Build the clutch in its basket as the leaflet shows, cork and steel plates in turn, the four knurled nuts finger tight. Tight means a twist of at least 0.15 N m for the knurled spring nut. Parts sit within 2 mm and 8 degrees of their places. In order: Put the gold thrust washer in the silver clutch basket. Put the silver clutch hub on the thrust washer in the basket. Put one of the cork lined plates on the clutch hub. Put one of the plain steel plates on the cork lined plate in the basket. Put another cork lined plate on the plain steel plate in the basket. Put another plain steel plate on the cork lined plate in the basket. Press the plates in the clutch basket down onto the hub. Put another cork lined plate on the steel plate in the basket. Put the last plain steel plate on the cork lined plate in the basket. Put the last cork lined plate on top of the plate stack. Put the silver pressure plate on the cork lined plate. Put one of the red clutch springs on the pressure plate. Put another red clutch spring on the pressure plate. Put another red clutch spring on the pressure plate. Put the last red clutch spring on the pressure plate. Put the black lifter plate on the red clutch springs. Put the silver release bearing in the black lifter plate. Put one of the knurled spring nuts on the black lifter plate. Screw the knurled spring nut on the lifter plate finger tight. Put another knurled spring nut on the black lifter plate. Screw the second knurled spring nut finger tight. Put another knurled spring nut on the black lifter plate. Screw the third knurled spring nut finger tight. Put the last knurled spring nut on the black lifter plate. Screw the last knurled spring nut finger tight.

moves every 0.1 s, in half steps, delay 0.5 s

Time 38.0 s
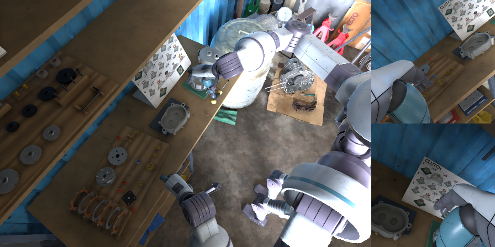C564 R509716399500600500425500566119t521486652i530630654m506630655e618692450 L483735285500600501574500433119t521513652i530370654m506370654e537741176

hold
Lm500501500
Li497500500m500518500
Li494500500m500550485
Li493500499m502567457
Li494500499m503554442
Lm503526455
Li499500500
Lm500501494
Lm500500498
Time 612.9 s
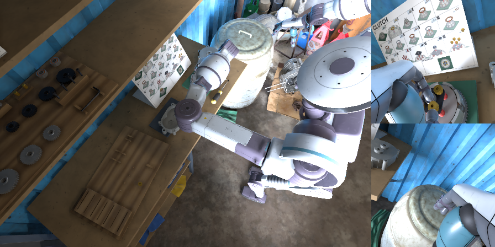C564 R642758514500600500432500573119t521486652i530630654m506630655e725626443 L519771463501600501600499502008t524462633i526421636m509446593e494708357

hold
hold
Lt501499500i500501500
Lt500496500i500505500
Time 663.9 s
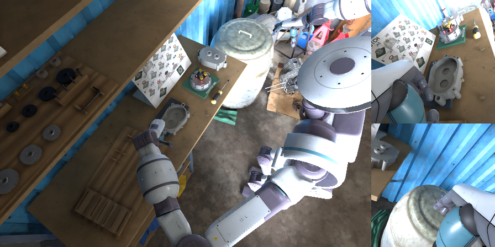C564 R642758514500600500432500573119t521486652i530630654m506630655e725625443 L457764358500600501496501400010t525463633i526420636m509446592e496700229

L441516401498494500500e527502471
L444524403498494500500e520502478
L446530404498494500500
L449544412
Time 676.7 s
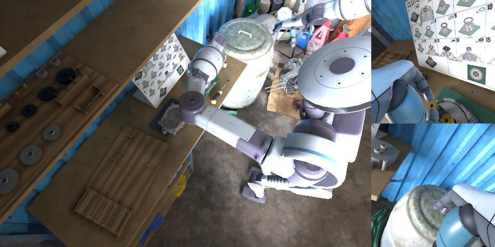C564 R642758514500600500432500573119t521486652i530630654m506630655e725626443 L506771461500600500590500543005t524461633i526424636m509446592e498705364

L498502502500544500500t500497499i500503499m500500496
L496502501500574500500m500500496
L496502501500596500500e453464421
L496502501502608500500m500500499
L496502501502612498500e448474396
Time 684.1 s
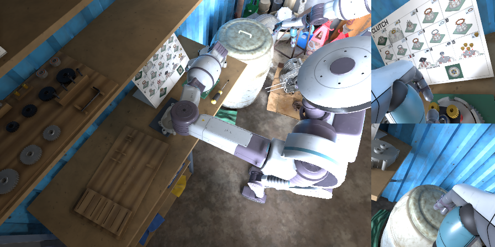C564 R642758514500600500432500573119t521486652i530630654m506630655e725625443 L505771462501600501600499502008t524462633i526421635m509445592e491702354

hold
Lt500497500i501503500
Lt500495500i501505500
hold
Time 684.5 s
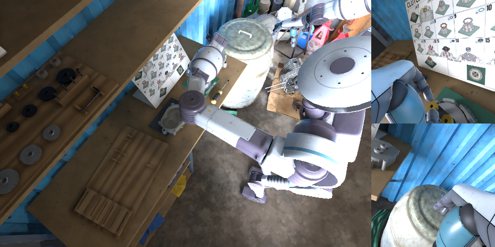C564 R642758514500600500432500573119t521486652i530630654m506630655e725626443 L506772462500600500590500543008t524462633i526421635m509445592e498704365

Lt500500499i500501499
Lt500497498i500503498m500500498
Lt501494496i501506496m500501496
L500500500500510500500t501492497i501507497
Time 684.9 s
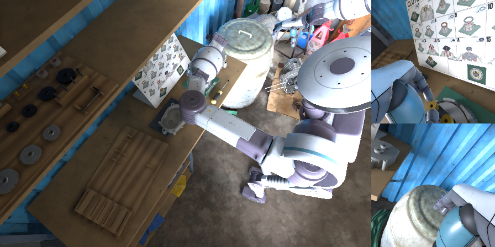C564 R642758514500600500432500573119t521486652i530630654m506630655e725625443 L505772461500600499590500543008t524462633i526422635m509445592e498704365

L498498500500532500500m500500496e484480479
L496498499500558500500t500494498m500500496
L496498499502586500500m500500496e455462431
L496500499502604500500t501492497i501507498m500500496
L496500499502612498500i501507497m500500496e447470398
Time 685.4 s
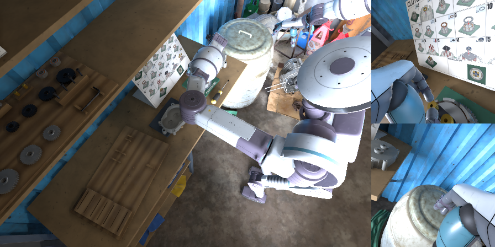C564 R642758514500600500432500573119t521486652i530630654m506630655e725625443 L506772461500600499590500543004t525460633i527425634m509446590e499704365

L496500501502612498500
L496502501502610498500i501507497m500500497e459488400
L498502500502604498500
L498500500504592497500m500499498e477492431
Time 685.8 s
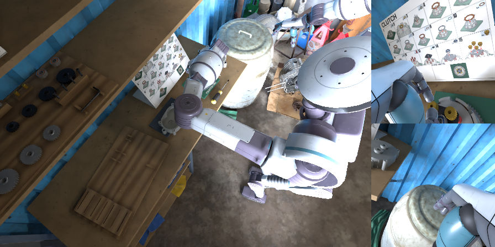C564 R642758514500600500432500573119t521486652i530630654m506630655e725625443 L505772462499600499600501496003t524460633i527425635m509446585e493698357

L498502500503580495500e485478452
L498502502501574496500
L498502502501566496500
L498500502502560498500e496512487
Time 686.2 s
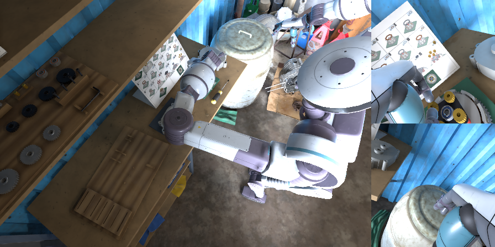C564 R642758514500600500432500573119t521486652i530630654m506630655e725625443 L505772462498600498568500426003t524460633i527425635m509446581e484694338

L498500500502558498500
L498502502502558498500e500536498
L500502502501558496500e501540508
L500500502499560496500
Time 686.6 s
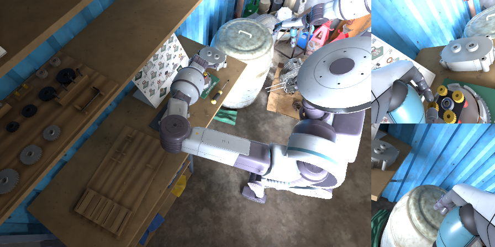C564 R642758514500600500432500573119t521486652i530630654m506630655e725625443 L505771462499600499517499401004t524459633i527425635m509445579e481690328

L500502502500562498500t501491496i501508497m500499499e509556527
L500502502500568498500
L502502502500578498500
L502502502498586498500e533540579
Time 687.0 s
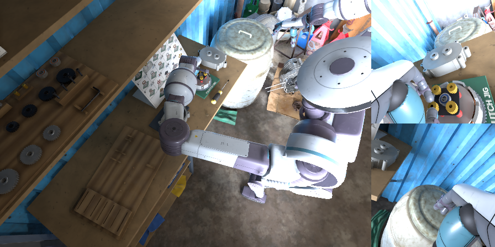C564 R642758514500600500432500573119t521486652i530630654m506630655e725625443 L504771462499600500476500403004t524459633i527425635m509445579e480694327

L503504504498598500500
L503504504498608500500e559506623
L504502501498612500500
L504502501496612501500e581484632
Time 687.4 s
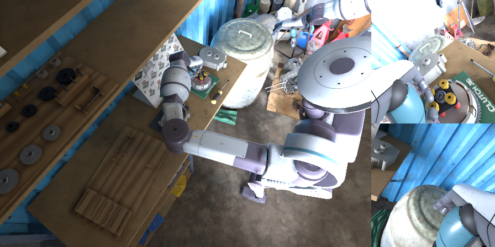C564 R642758514500600500432500573119t521486652i530630654m506630655e725625443 L505771463500600501435501424004t524459634i527425635m509444579e482704332

L504502501496614501500
L504502499496608503500e581476607
L504502499496588503500
L502502500496564503500
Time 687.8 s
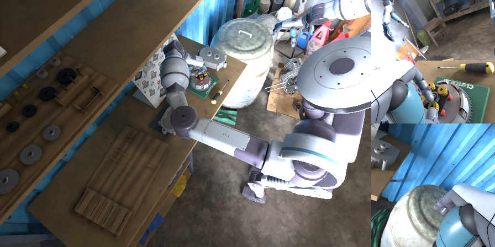C564 R642758514500600500432500573119t521486652i530630654m506630655e725625443 L505771463501600502401501486004t524459634i527425635m509444579e490710350

L500502500496534503500
hold
hold
L500502500t502491496i501507497
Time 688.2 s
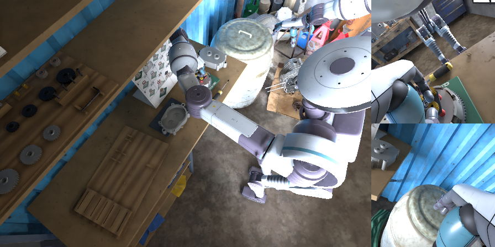C564 R642758514500600500432500573119t521486652i530630654m506630655e725625443 L506771463502600502419501559004t524459634i527425635m509444579e505707373

Lt501496498i501504499
Lt500501500i500501500
Li500499500
Lt500501500
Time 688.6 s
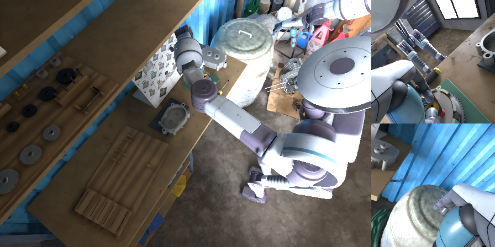C564 R642758514500600500432500573119t521486652i530630654m506630655e725625443 L506771463502600500434501575004t524459634i527425635m509444579e511705380

Lt500502500i500498500
Li500498500
Lt500502500i499497500
hold
L500498500500486500500i500499500m500501503
L500494500500464500500m500502508e480498481
L498494500500436500500m500502509
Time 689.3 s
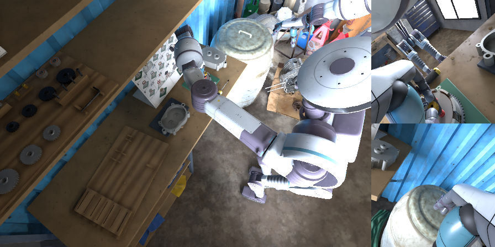C564 R642758514500600500432500573119t521486652i530630654m506630655e725625443 L506771463501600500433501575006t524460633i527424635m509444579e511705380

L496496501500410500500m500501509
L494500499502394500500m500500506e423522400
L494498499502388500500m500499504
L495498497504386497500m500499503e419510370
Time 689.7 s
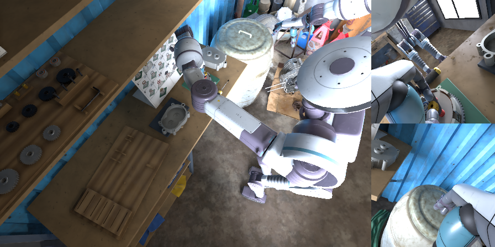C564 R642758514500600500432500573119t521486652i530630654m506630655e725625443 L506771463501600500431501572009t524462633i526421635m509444579e511706379

L497500496504386497500
L495496497504392497500e439490375
L500498498506404497500e452474395
L500498498506412497500e464446415
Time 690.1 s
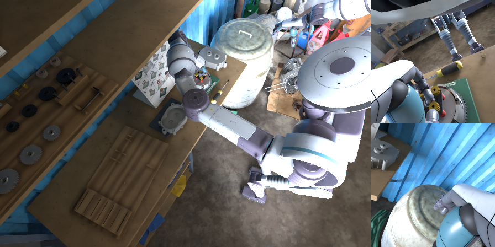C564 R642758514500600500432500573119t521486652i530630654m506630655e725625443 L506771463500600499405500532008t524462633i526422635m509446589e500708367

L500496498506424499500
L502498498504434499500e485434454
L502500498504440499500
L500498498504442499500e500416488
